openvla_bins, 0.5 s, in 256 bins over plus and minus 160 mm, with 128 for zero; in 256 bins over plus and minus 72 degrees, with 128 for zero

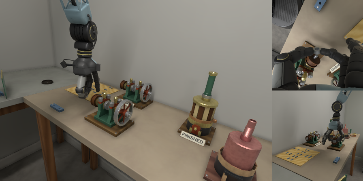R -232 21 713, -9 93 35, 2 -35 93, 17, tips 0 -23 158, 30 95 176, 0 17 160, -30 94 176. Base. Camera 1253, 9 -93 -36

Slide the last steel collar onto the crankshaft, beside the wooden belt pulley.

141 139 139 123 178 147 4 128 128 128 128 128 128 128 128 128 128 128 128 128 128 128
